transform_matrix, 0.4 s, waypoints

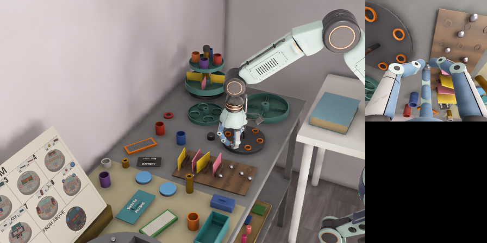R 505 85 81, 0 0 -100, 44 90 0, 11, tips 0 -11 146, 13 7 146, -13 7 146. Base. Camera 232 1248 1025, 30 -76 -58, -94 -35 -3
matrix: -0.899 0.439 0.003 0.505 0.439 0.899 -0.002 0.085 -0.004 0.000 -1.000 0.081; gripper: 0.011; thumb: 0.000 -0.011 0.146; index: 0.013 0.007 0.146; middle: -0.013 0.007 0.146
base: 0.000 0.000 0.000

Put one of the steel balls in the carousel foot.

matrix: -0.783 0.622 -0.004 0.402 0.622 0.783 -0.001 0.008 0.003 -0.004 -1.000 0.089; gripper: 0.000; thumb: 0.000 -0.004 0.143; index: 0.003 0.002 0.141; middle: -0.003 0.002 0.141
